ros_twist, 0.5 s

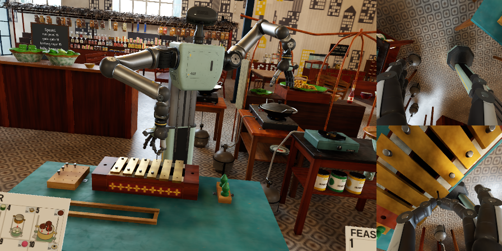R 360 -331 958, -7 -3 -100, -93 -35 8, 6, tips 0 -13 143, 23 77 145, 0 10 145, -23 82 144. L 313 463 1305, 0 0 -100, 0 -100 0, 126, tips 0 76 145, 23 -74 147, 0 -74 147, -23 -74 147. Base. Camera 1542 -759 1517, -85 43 -31, 42 90 9

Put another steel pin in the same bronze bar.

right_twist: {linear: {x: 0.002, y: 0.002, z: -0.021}, angular: {x: 0.00, y: 0.00, z: 0.00}}
right_gripper: {position: 0.000}
right_thumb: {thumb_x: 0.000, thumb_y: 0.000, thumb_z: 0.000}
right_index: {index_x: 0.000, index_y: 0.000, index_z: 0.000}
right_middle: {middle_x: 0.000, middle_y: 0.000, middle_z: 0.000}
right_ring: {ring_x: 0.000, ring_y: 0.000, ring_z: 0.000}
left_twist: {linear: {x: 0.001, y: 0.001, z: 0.000}, angular: {x: 0.00, y: 0.00, z: 0.00}}
left_gripper: {position: 0.126}
left_thumb: {thumb_x: 0.000, thumb_y: 0.000, thumb_z: 0.000}
left_index: {index_x: 0.000, index_y: 0.000, index_z: 0.000}
left_middle: {middle_x: 0.000, middle_y: 0.000, middle_z: 0.000}
left_ring: {ring_x: 0.000, ring_y: 0.000, ring_z: 0.000}
cmd_vel: {linear: {x: 0.000, y: 0.000}, angular: {z: 0.000}}
